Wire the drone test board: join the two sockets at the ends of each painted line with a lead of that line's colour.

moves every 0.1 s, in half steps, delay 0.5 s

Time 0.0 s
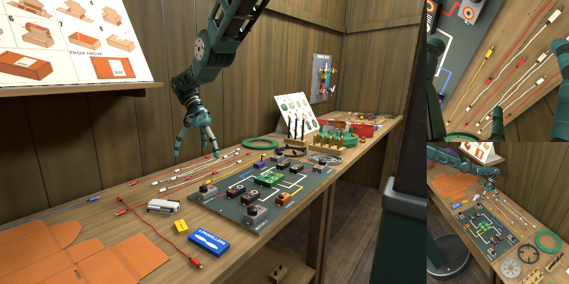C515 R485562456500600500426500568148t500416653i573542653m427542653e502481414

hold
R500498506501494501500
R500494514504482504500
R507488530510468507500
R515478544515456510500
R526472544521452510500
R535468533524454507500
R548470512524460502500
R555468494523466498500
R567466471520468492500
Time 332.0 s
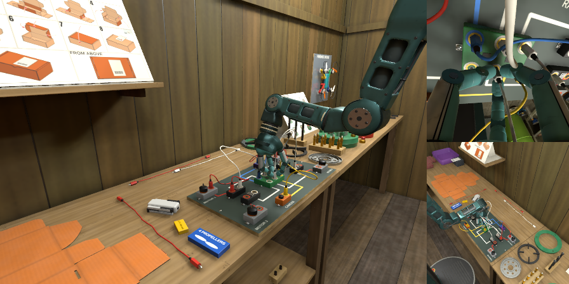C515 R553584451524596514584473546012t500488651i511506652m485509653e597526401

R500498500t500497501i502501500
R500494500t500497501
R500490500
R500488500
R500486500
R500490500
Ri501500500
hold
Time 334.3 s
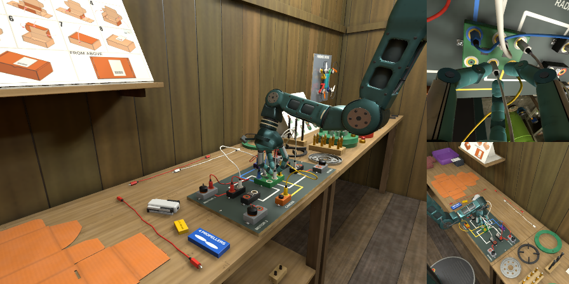C515 R552578451524596514584473546021t500482652i516509652m484509652e596526401

R506390497539494528500
R506398500545482522500
R504426504546470510500
R500452508547464497500
R501466514546462491500
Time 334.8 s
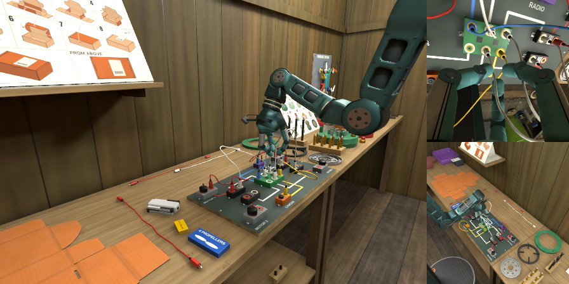C515 R552561451518596521585474545017t500483652i514508652m486508652e597526401

R504472520543460486500
R507474525543460480500m506496496
R508476529543460474500m509495495
R508486532538462470500m505497497
R506494541537464466500
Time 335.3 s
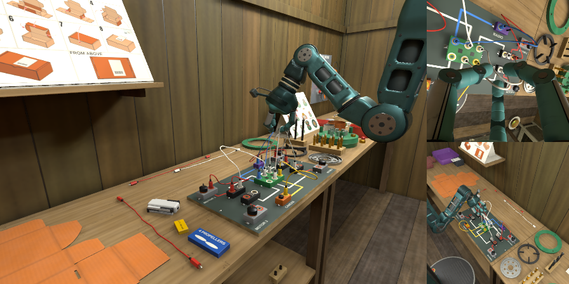C515 R553541453498581558578465552021t500483652i515509652m481511655e604528392

R506496546534464463500m503498499
R508496548532464462500
R508494548531466461500
R508494548529466456500
R508492548527466456500m503498499
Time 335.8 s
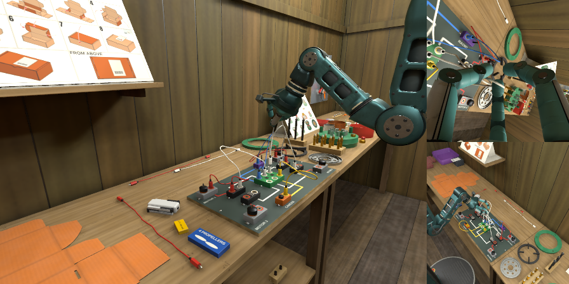C515 R554535461487557581548432556018t500483652i515509652m484509652e608528387

R503490541523472464500
R500488530517480472500
R496486516511488485500m498501501
Rm495503502
Rm493504503
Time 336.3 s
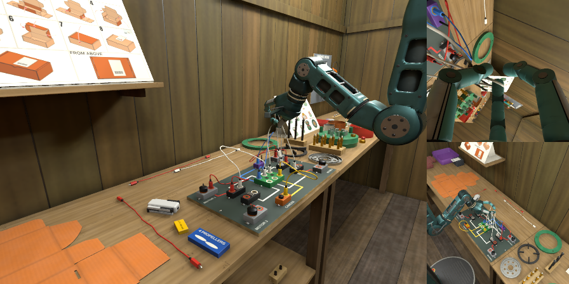C515 R556535474477541588503410543017t500483652i515509652m486508652e608529388

Rm492505503
R492486503m491505504
Rm490506504
Rm489506504
Rm489506504
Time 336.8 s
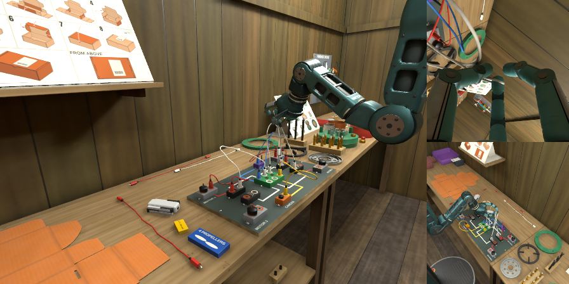C515 R558535479473538588483408535013t500483652i515509652m492505650e607528389

Rm489506504
Rm489506504
hold
Rm490506504
Rm490506504
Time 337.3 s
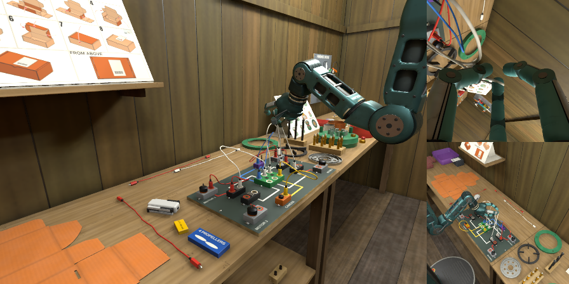C515 R558535479473539588483408535016t500483652i515509652m488507651e607528389

hold
hold
R490484493502506510500t500498500i502501500m489506503
R488484483496512519500t500493500i506504500m483510502
R488486478494516524500t500487500i511506500m477513501
